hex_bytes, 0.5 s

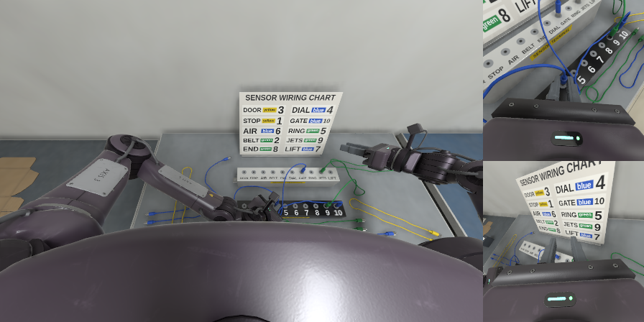R 366 462 319, -56 51 66, 83 34 44, 28. L 130 624 162, 54 71 45, 64 0 -77, 12. Base. Head 0 60. Camera 708, 0 87 50, 100 0 0

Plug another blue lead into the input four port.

800800800800800800BDB7697FF89A800800800FEF800800800800800
